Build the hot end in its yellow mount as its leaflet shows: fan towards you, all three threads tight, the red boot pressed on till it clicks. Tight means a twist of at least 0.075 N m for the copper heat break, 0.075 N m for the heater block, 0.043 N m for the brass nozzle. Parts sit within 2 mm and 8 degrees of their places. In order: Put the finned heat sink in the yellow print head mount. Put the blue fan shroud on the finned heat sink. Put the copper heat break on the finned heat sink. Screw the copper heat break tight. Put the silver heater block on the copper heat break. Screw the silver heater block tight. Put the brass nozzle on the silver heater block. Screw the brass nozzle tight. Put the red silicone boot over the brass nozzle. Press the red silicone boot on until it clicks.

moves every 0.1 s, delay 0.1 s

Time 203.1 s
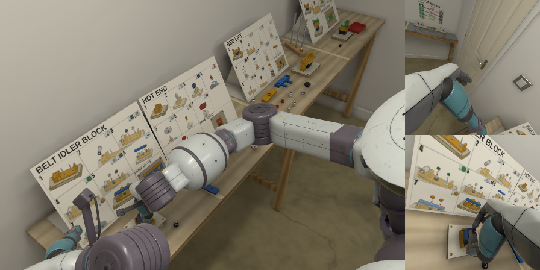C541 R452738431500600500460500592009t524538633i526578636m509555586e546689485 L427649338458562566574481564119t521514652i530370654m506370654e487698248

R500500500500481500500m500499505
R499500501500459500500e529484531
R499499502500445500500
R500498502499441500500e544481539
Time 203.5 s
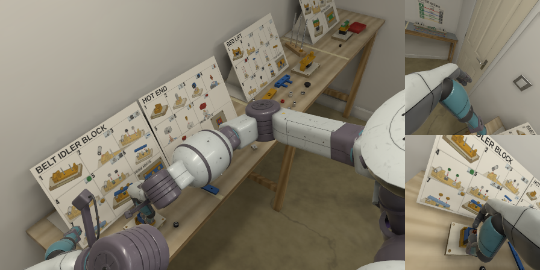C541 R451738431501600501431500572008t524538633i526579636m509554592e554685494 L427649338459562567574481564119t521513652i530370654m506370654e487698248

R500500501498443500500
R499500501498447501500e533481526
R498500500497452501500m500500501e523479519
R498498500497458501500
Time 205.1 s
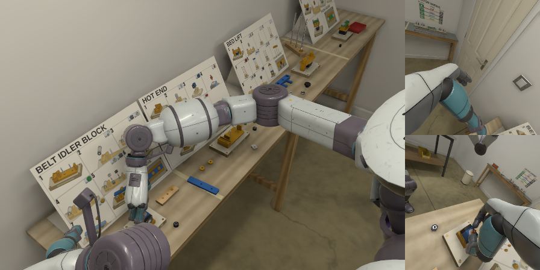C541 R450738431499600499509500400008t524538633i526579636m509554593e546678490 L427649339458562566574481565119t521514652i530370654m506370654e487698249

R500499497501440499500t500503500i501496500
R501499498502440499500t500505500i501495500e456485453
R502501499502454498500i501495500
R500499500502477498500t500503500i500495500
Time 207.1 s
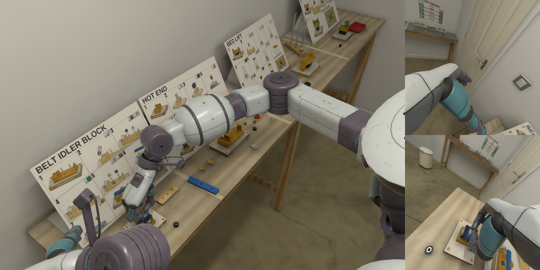C541 R450738431501600500428501430000t523544632i527570635m509554580e565668505 L427649339458562567574481564119t521514652i530370654m506370654e487698248

R501500499500534501500e513520504
R501500500500536501500e511538499
R500500500501539501500e505537495
R501500501501542501500
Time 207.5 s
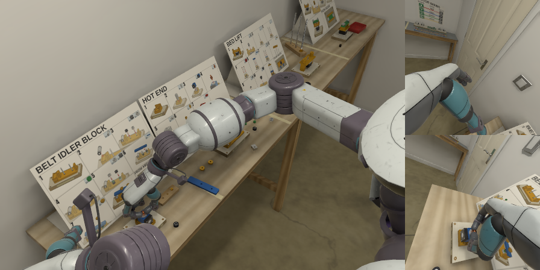C541 R451738431501600499404501472000t523544633i527570635m509556579e569679505 L427649339458562566574481564119t521513652i530370654m506370654e487698248

R501500500501546501500
R501500500502549501500e477513482
R500500499502552500500
R500499499502555500500t502505498i501495498e460513468
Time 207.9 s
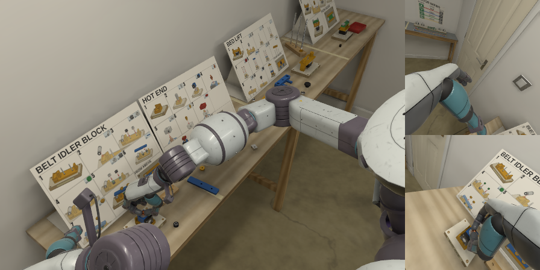C541 R451738432500600498406501535000t523544633i527570635m509556579e561685499 L427649339458562566574481564119t521514652i530370654m506370654e487698248

R501500499502557500500t501502499i501498499
R501499499503554500500t500499500i500501500e458515460
R501499498503536499500
R500498499t500499500
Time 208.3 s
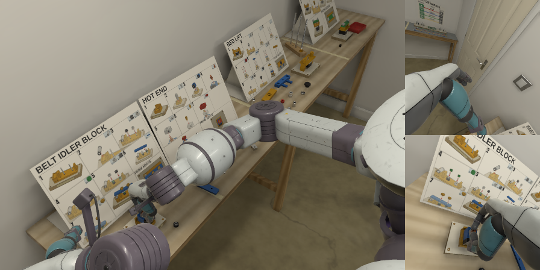C541 R452738431499600498455501589000t523543633i527571636m509556579e547692486 L427649339458562566574481564119t521514652i530370654m506370654e487698248

Rt500499500i500501500
Rt500497500i499503500
Rt500495500i499507499m500499504
R499500499500500500500m500499508
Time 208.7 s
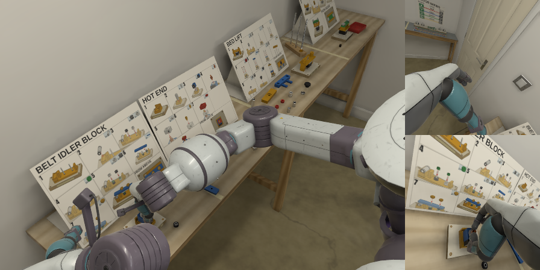C541 R452738431500600500460500592003t523541633i527573636m509556579e546692485 L427649339458562566574481564119t521514652i530370654m506370654e487698248

Rt501499500i500503500m500498509
R500500500500488500500m500500507
R500500501500466500500m500500505e524487527
R500500503500448500500m500500504
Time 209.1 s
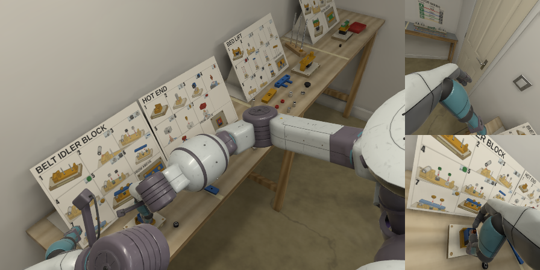C541 R451738431500600500450500587007t524538633i526578635m509554590e550690489 L427649338458562567574481564119t521514652i530370654m506370654e487698248

R500499502499441500500e544481541
R500499501498442500500
R499499500498446501500e536484528
R498499501498450501500e527479522
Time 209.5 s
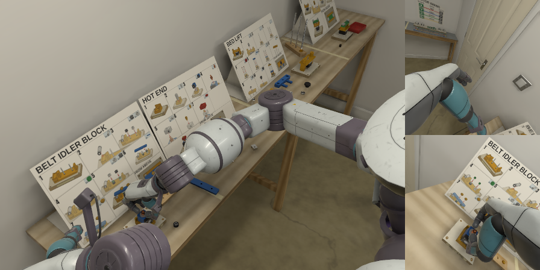C541 R451738431501600502404501526007t524539633i527578635m509554593e564683502 L427649339458562567574481564119t521514652i530370654m506370654e487698248

R499500501498456501500
R499500501498461500500
R500501500498463500500e504491504
R498498501498464500500
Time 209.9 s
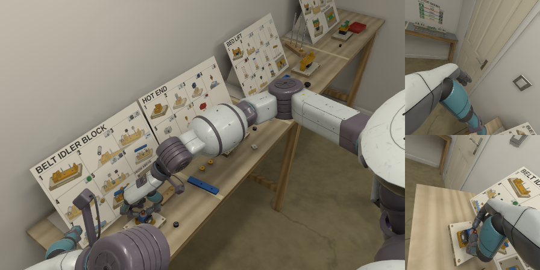C541 R451738431500600502405501467007t524539633i527578635m509554593e568677506 L427649339458562566574481564119t521514652i530370654m506370654e487698248

R498499500498464500500
R499500499498463499500
R500501499498462499500e484507489
R499500499499460499500e477503485
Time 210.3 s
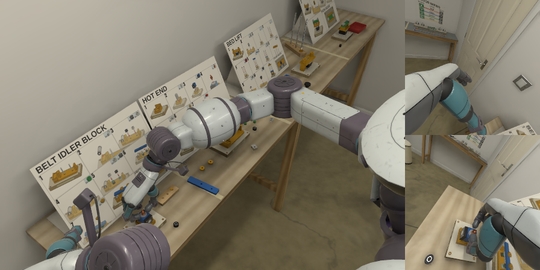C541 R450738431500600501433501425007t524539633i527578635m509554593e564677503 L427649339458562566574481564119t521514652i530370654m506370654e487698248

R499499499499458500500
R499499498500454499500e464504474
R500500498500448499500
R500499498500443499500e450496459
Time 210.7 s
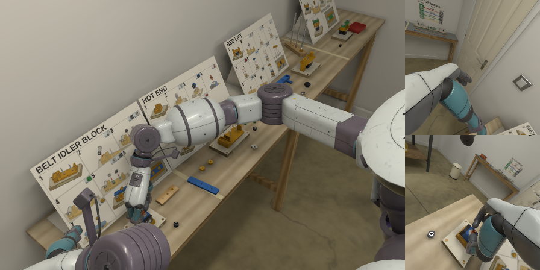C541 R450738431499600500487500401007t524539633i527578635m509554593e552679494 L427649339458562566574481564119t521514652i530370654m506370654e487698249

R500500498500441498500
R500499498501440498500t500503500i500497500e450489451
R502501497502440499500t500504500i500495500e455487454
R501499498502452499500i500495500
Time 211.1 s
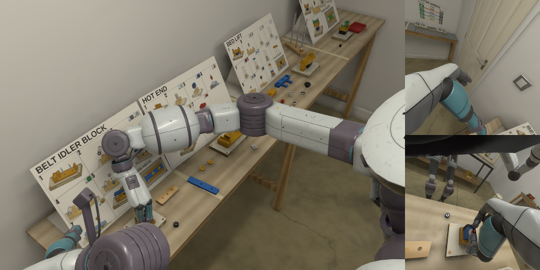C541 R451738430499600498564500423005t524540633i527576635m509554593e534676477 L427650339458562566574481565119t521514652i530370654m506370654e487698248

R501499499502474498500t500503500i501495500e482487480
Ri501495500
Rt500498500i500499500e497488498
R500500500500506500500t500501499i500498498m500500499
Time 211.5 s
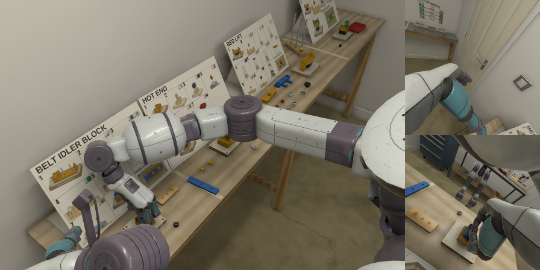C541 R451738430500600500585500448000t524543633i527571636m509554593e529672472 L427649338458562566574481564119t521514652i530370654m506370654e487698248

R499499500500516500500t501505498i501496497m500500496
R499501501500530500500t501508497i501494497e517505521
R499500502500544500500m500500496
R499500502500553501500t501507497i501493497m500500496
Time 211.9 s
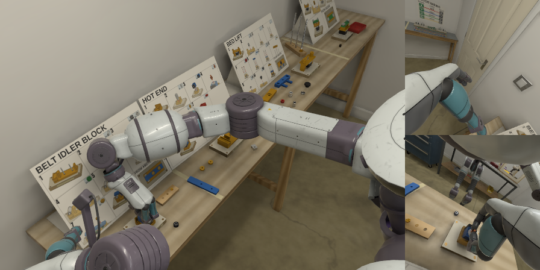C541 R451738429500600500573500431000t524543632i527570634m509554590e532672476 L427649338458562567574481564119t521514652i530370654m506370654e487698248

R500500502499557501500t501507497m500500496
R500500502498556501500m500500496
R500500502498554501500m500500496e548501540
R500500502499551502500
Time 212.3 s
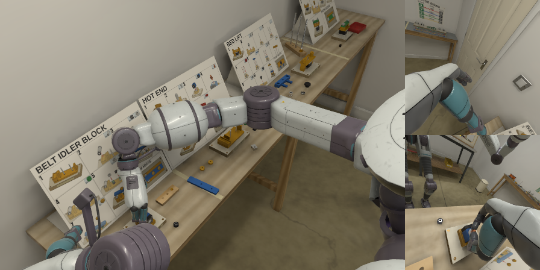C541 R450738430501600501497501400000t524544632i527570635m509554584e552676495 L427649339458562567574481564119t521514652i530370654m506370654e487698248

R501499501499545502500m500500496
R502500501498541502500e531489523
R501500501499538502500
R501500501499536502500t502507497m500502499
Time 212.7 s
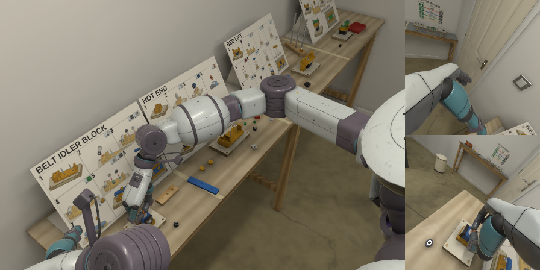C541 R450738431501600500439501421000t524544632i527570635m509554580e563670504 L427649339458562567574481564119t521514652i530370654m506370654e487698248

R501500500499534502500e514496509
R501500500500533501500e513514505
R501500500500535501500e510534499
R501500500501539501500e506539495
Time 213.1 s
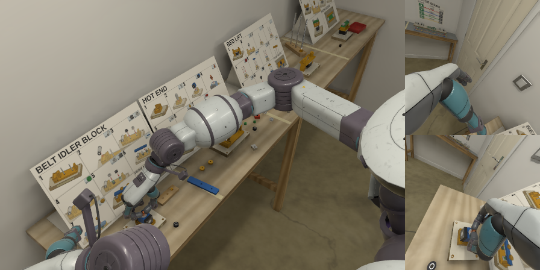C541 R450738431501600500410501457000t524544632i527570635m509556579e568675506 L427649339458562567574481564119t521514652i530370654m506370654e487698248

R501500501501542501500
R501500500501545501500
R501500500501548501500
R501500499502552500500e469514476
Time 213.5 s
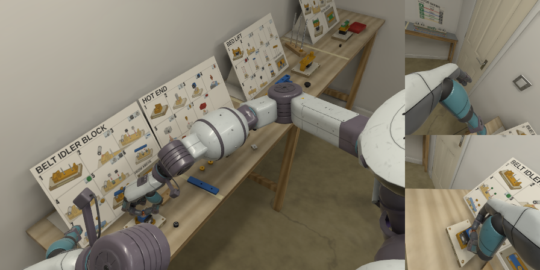C541 R451738432500600498401500515000t524544632i527570635m509556579e565685502 L427649339458562566574481564119t521514652i530370654m506370654e487698248

R501500499502555500500t502506498i501494498
R501499498502557500500t501503499i501497499e456513463
R501500498502556499500t500499500i500500499
R501498499503539499500i500501500
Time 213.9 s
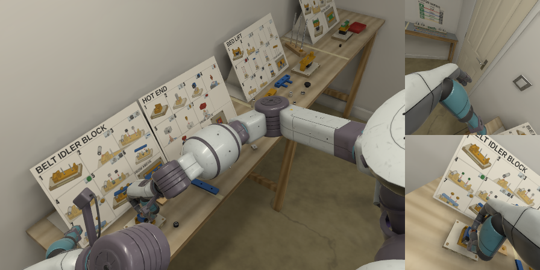C541 R452738431499600498438501579000t524543633i527570635m509556579e551691489 L427649339458562566574481564119t521514652i530370654m506370654e487698249

R500499499503518499500
Rt500499500i500501500
R501499501501501499500t500498500i499502500
Rt500494500i499507499m500499503
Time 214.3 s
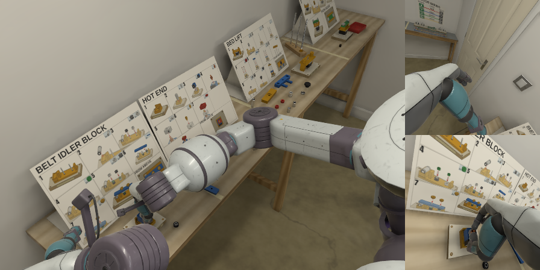C541 R452738431499600500460500592002t524542633i527572635m509556579e547693485 L427649339458562566574481564119t521514652i530370654m506370654e487698249

Rt500496500i499506500m500499507
Rt500498500m500500507
Rm499500508
R500500500500498500500m499500507
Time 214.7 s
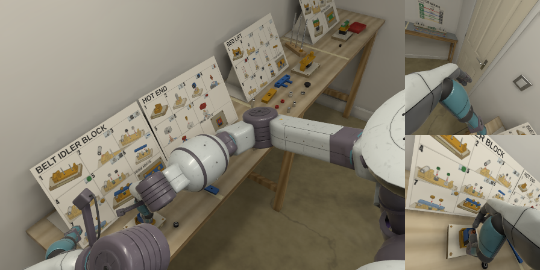C541 R452738431500600500460500592009t524538633i526578635m509555586e546692484 L427649338458562566574481564119t521514652i530370654m506370654e487698248

R500500500500481500500m500499505e512491515
R499500501500459500500t501500501m500500502
R499500502500445500500m500500501e541481541
R500499502499441500500m500500501
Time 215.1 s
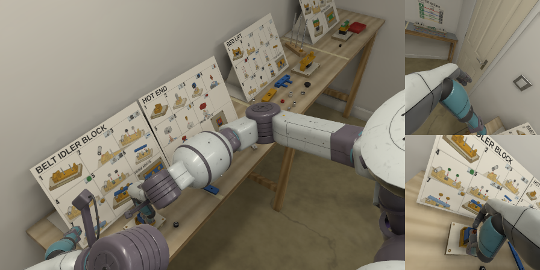C541 R451738431501600501431500572009t524538633i526578635m508554592e555688494 L427649338458562567574481564119t521513652i530370654m506370654e487698248

R499499501498443501500e541483533
R499500501498447501500e534481527
R498499501497452501500e524478520
R499499501497458500500
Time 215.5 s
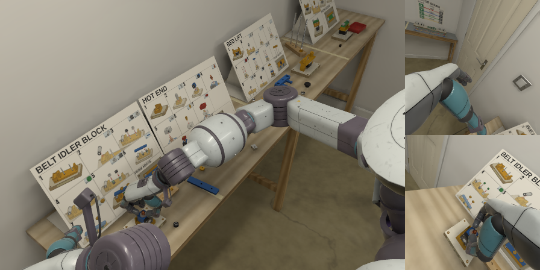C541 R451738431501600502400500504008t524538633i526578635m509554593e567680504 L427649339458562567574481564119t521514652i530370654m506370654e487698248

R499499501498462500500
R499500500498463500500
R498499500498464500500
R498499500498464500500e493500496
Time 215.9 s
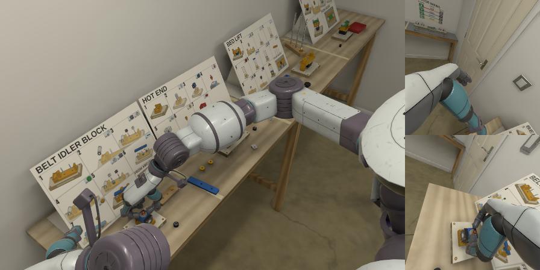C541 R451738431500600501412501452008t524538633i526578635m509554593e568677505 L427649339458562566574481564119t521514652i530370654m506370654e487698248

R499500500498464500500
R499499499499462500500e482503489
R499499498499459499500e475502484
R499499499499457499500
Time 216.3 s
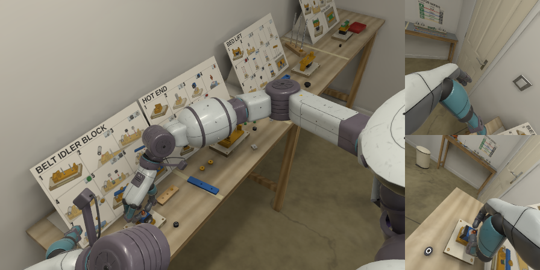C541 R450738431499600501447500415008t524538633i526578635m509554593e561678501 L427649339458562566574481564119t521514652i530370654m506370654e487698248

R499500499499452499500e461504471
R500500498500447499500
R500499497501442499500
R500499497501440499500t500501500i500499500e449491453
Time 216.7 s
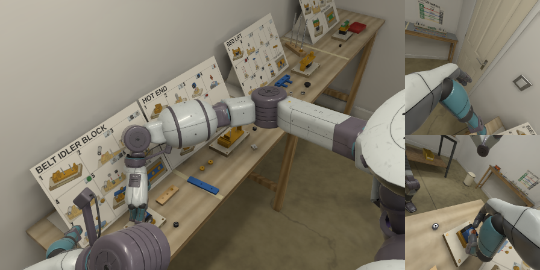C541 R450738431499600499513500401008t524538633i526578635m509554593e546679489 L427649339458562566574481565119t521514652i530370654m506370654e487698248

R500499498501440499500t500504500i501496500
R501499499502442499500t500505500i501495500e458485456
R501500499502458498500i501495500e471486468
R500499499502480498500t499503500i500495500
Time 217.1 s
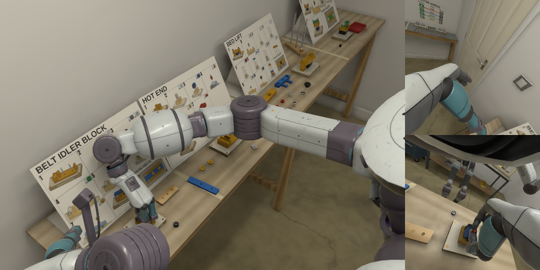C541 R451738430498600499580500441002t525542633i527574635m509554593e530675473 L427649338458562566574481565119t521514652i530370654m506370654e487698248

Rt499498500i500495500e495489495
Rt500499499i500499499
R500500501501509500500t501503498i501498499m500500498e502494505
R500501500500520500500t501507497i501495497m500499496
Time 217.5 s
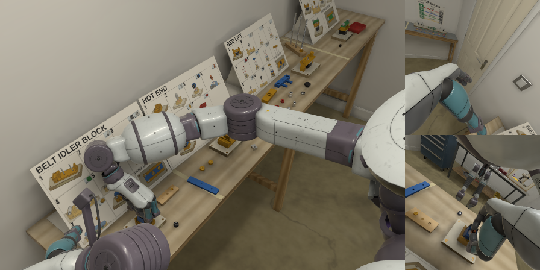C541 R451738430500600500585500447001t524541633i527571635m509554593e529672472 L427649339458562566574481564119t521514652i530370654m506370654e487698248

R499500501500535500500t501508497i501494497e521504525
R499501501500547500500m500500496
R499500502499555501500t501508497i501493497m500500496
R500500502499557501500m500500496
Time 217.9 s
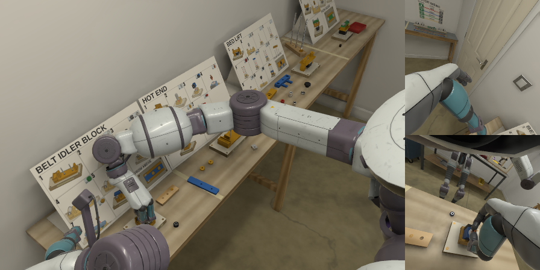C541 R450738430501600502548501412000t524543632i527570635m509554587e540674484 L427649338458562567574481564119t521514652i530370654m506370654e487698248

R500500503498556501500m500500496
R500500502498554501500m500500496e548500539
R500500502498550502500
R501500502499544502500m500501497
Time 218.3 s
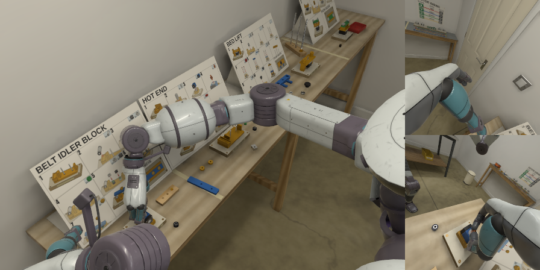C541 R450738430502600501474502403000t524544632i527570635m509554582e557674499 L427649339458562567574481564119t521514652i530370654m506370654e487698248

R501500501499540502500e528488521
R501500501499537502500
R501500501499535502500m500501498
R501500501499534501500e514501508
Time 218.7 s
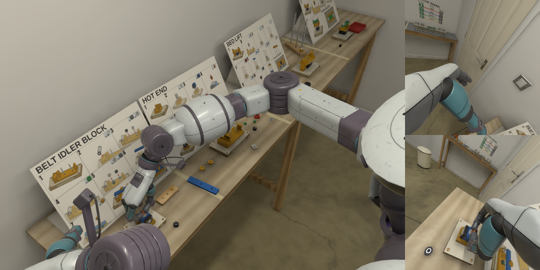C541 R450738431501600500427501431000t524544633i527570635m509555580e565669505 L427649339458562567574481564119t521514652i530370654m506370654e487698248

R501500500500534501500e512520503
R501501500500537501500e510539498
R501500500501540501500e504537494
R501500501501543501500
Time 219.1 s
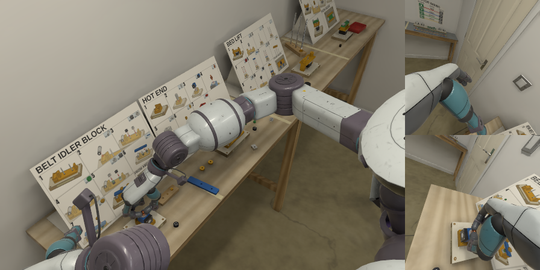C541 R451738431501600499404501474000t524544633i527570635m509556578e569680505 L427649339458562567574481564119t521514652i530370654m506370654e487698248

R501500500501546501500
R501500500501549501500e476514481
R501500499502552500500
R501500499502555500500t501505498i501494497e460514467
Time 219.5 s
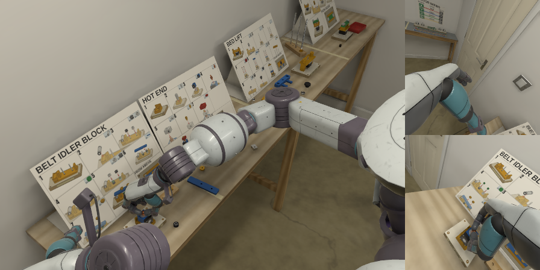C541 R451738432500600498407500537000t524544633i527570635m509556578e561687499 L427649339458562566574481564119t521514652i530370654m506370654e487698248

R501500498502557499500t500501499i500498499
R501499498502553499500t500499500i500501500e457507462
R501499498502534499500e470495476
Rt501499500i500501500
